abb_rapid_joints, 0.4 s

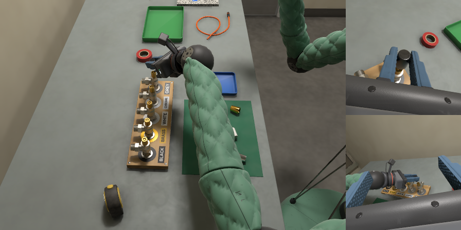R joints 0 36 57 141 -96 74 3, 480 -536 375, 94 34 -7, 33 -93 -14, 110. L joints 77 1 -88 94 -151 51 59, 735 -428 138, 55 -67 -50, -77 -64 0, 21. Torso joints 651. Camera 757 301 753, -7 -63 -77, -99 14 -2
T_ROB_R: MoveAbsJ [-0.3,36.0,56.9,141.3,-96.1,74.1,2.6], vmax, fine, tool0;
T_ROB_R: g_MoveTo 110.0;
T_ROB_L: MoveAbsJ [77.1,1.1,-87.9,94.2,-151.0,51.4,58.9], vmax, fine, tool0;
T_ROB_L: g_MoveTo 20.9;
Set_torso [651.2];

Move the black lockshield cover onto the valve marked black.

T_ROB_R: MoveAbsJ [-0.2,36.1,56.9,141.4,-96.1,74.1,2.7], vmax, fine, tool0;
T_ROB_L: MoveAbsJ [77.4,3.1,-87.5,96.0,-150.2,51.5,58.4], vmax, fine, tool0;
T_ROB_L: g_MoveTo 0.0;
